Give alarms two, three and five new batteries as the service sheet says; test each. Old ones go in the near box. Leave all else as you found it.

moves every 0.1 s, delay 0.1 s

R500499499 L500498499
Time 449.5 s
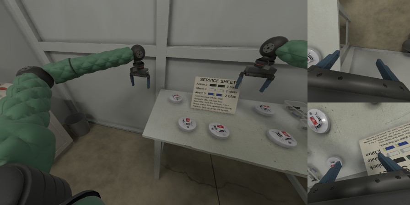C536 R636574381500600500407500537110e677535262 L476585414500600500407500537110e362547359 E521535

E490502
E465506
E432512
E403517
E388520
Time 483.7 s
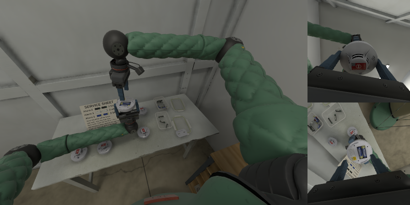C543 R463580349490599504495503400058e588537377 L462592348500400500404500471099e354623290 E483542

R505518506506499514479
R503518504505499511500e525523494
R500514502503500506500e515515497
R499511500501500503500e505511498
R499508499
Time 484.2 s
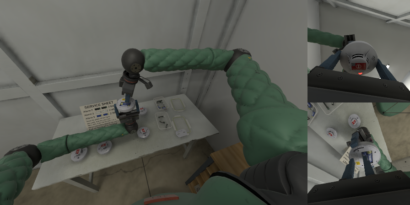C543 R464590352471595512494511401026e601548374 L462593349500400500404500471099e353624289 E483542

R500505498
R500501498
R501502498
R503502499
R504501499
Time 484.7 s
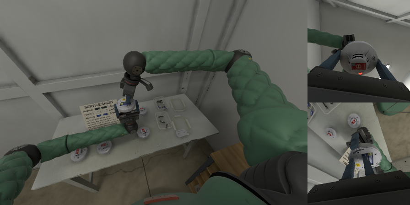C543 R465592352470595512494511401026e602549374 L462593348501400500404499471099e353623289 E483542

R504501498
R504501498
R504501498
R503499499
R501498499
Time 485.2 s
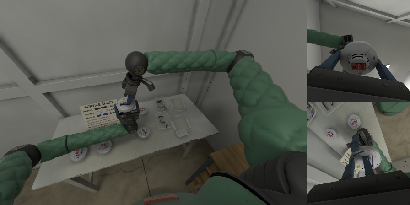C543 R467592352470595512494510401026e605549373 L462592349501400500404499471099e353623289 E483542

R499496499
R498492498
R497488497499500498500
R493487492495500493500
R488489487492501488500
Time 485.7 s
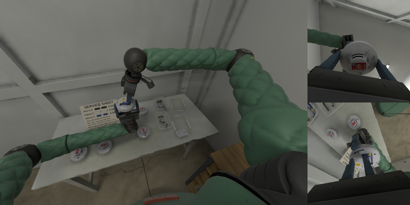C543 R466589352473596510494509401026e603548373 L462592349500400500404500471099e353623290 E483542

R482492488493501484500
R479496492495501483500
R483502496497500487500
R490509497499500492500
R497513498e488506503
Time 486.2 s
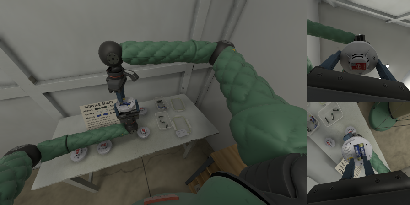C543 R458588348498600500494500400026e582540379 L462592349500400500404500471099e354623289 E483542

R500513499500500499500e495506501
R501507499e500508501
Re500508501
R500499499
hold
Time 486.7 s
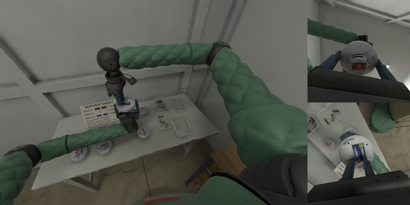C543 R457592348500600500494500400026e578542380 L462592348500400500404500471099e353624289 E483542

R500499499500500500474
hold
hold
hold
hold
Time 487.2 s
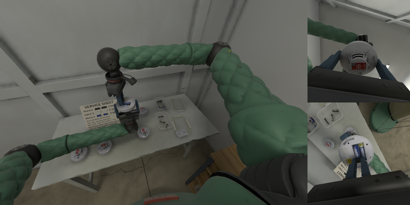C543 R457592348500600500494500400013e578542380 L462592348500400500404500471099e354623289 E483542

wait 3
R501494499
R501486498
R501473498500499499500
R501463499500498498500
R502460500500497498500e498480498
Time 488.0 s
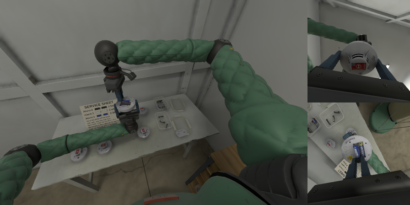C543 R457584348501600500495500400013e578539379 L462592348500400500404500471099e353623289 E483542

R507466502500496498500e503483497
R517485507500495497500
R528506513500495497500
R536526518500495497500
R542539521500495497500
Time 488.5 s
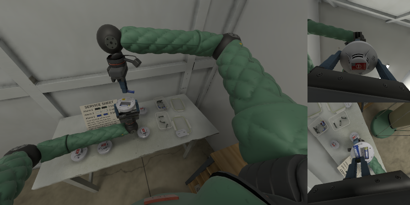C543 R466577353505600501503500400013e584533378 L462592349500400500404500471099e354623290 E483542

R544545521500495497500e542528491
R544546521501495497500
R542544521501495497500
R541545521501495497500
R540547520501495497500e533523486 Le503501501
